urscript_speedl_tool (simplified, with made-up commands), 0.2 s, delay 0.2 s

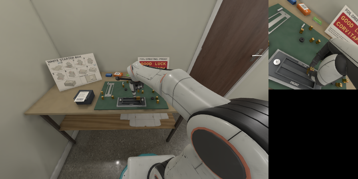R 0 501 537, 0 99 -10, 6 10 99, 0, tips 18 51 175, 24 81 178, 9 64 89, -15 61 79, -31 59 72. Base. Head -3 40. Camera 590, 0 64 77, 100 0 0

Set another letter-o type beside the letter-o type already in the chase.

speedl(in_tool([0.000, 0.000, 0.000, 0.00, 0.00, 0.00]), a=5)
rq_move(255)
set_thumb([0.000, 0.000, 0.000])
set_index([0.000, 0.000, 0.000])
set_middle([0.000, 0.000, 0.000])
set_ring([0.000, 0.000, 0.000])
set_little([0.000, 0.000, 0.000])
set_base([0.000, 0.000, 0.00])
set_head([0.00, 0.00])
